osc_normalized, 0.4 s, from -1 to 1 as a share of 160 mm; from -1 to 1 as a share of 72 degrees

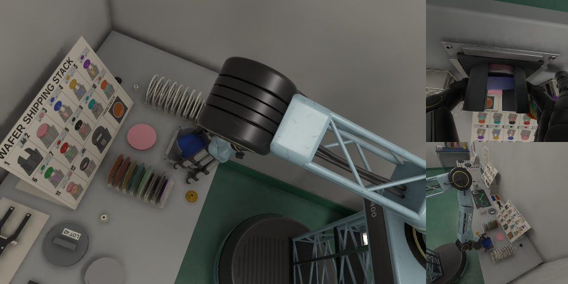R 568 -307 35, 67 -12 -73, 17 99 0, 96, tips 0 -61 175, 30 114 165, 0 59 178, -30 90 178. Camera 640 159 1008, -13 -45 -88, -98 -9 19

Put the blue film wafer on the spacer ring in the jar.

[-0.005, 0.003, -0.015, -0.008, -0.020, -0.001, -0.07, 0.000, 0.000, 0.000, 0.000, 0.000, 0.000, 0.000, 0.000, 0.000, 0.000, 0.000, 0.000]
